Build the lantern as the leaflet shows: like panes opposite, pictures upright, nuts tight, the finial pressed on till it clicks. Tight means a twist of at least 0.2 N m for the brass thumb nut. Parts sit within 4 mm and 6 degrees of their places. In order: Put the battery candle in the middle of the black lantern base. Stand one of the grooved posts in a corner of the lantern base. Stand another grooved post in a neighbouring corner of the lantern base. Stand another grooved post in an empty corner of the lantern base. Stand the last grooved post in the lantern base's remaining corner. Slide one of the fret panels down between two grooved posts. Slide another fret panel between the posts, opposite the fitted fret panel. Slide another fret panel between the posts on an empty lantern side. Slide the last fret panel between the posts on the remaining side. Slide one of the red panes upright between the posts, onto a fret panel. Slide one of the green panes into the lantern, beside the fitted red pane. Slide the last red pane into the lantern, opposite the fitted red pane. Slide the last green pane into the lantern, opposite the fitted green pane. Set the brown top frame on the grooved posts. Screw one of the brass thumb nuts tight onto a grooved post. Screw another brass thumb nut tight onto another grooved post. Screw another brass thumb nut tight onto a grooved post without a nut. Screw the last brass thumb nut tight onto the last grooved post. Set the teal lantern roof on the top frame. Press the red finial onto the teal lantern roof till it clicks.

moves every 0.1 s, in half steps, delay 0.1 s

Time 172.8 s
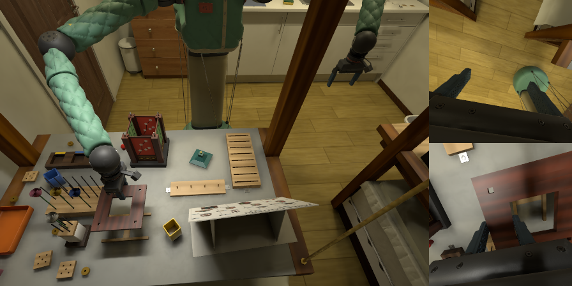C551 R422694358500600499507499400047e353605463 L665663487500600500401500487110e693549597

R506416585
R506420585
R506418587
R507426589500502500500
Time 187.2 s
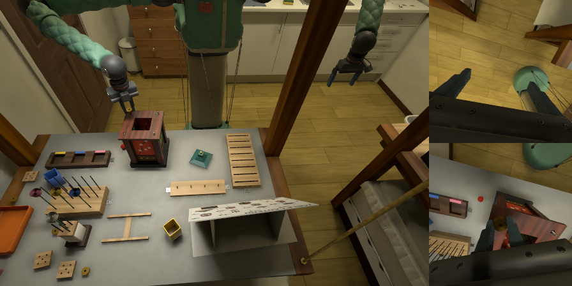C551 R414672440500600500585500552024e316594517 L665663487500600500401500487110e693550596

R498508501
hold
hold
hold
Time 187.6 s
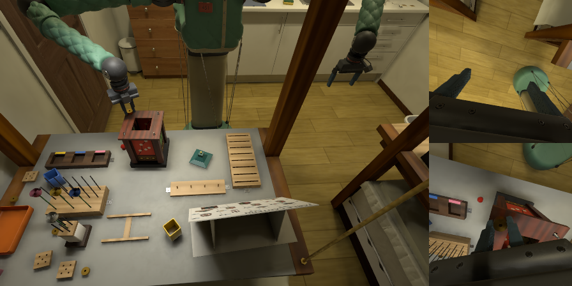C551 R414673440500600500585500552024e316595517 L665663487500600500401500487110e693550596

R500500503
R500504503500506500500
R498504501500544500500
R500500500500586500500
R500500500500608500500
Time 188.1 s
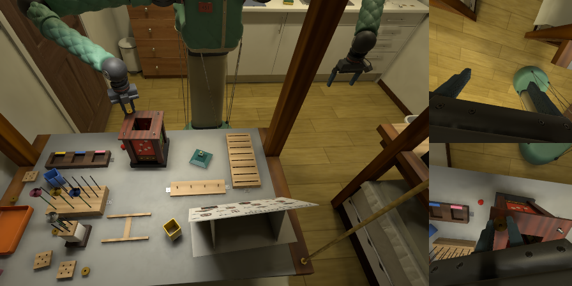C551 R414674440500600500597500523024e316595517 L665663487500600500401500487110e693550596

R500500500500610500500e503500490
R500500500500612500500
R500500500500610500500
R500500500500612500500
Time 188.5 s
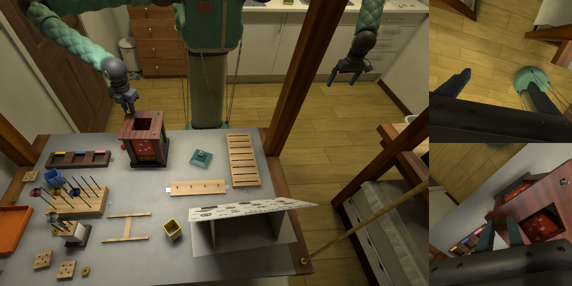C551 R414674440500600500585500447024e316595516 L665663487500600500401500487110e693550596

R500500500500614500500
R500500500500612500500
R500500500500612500500e504500489
R500500500500612500500
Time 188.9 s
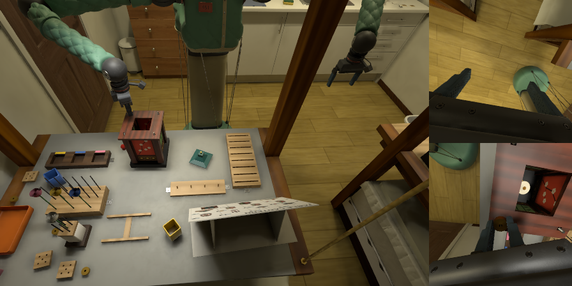C551 R414674440500600500520500402024e316595516 L665663487500600500401500487110e693551596

R500500500500612500500
R500500500500612500500
R500500500500612500500
R500500500500612500500
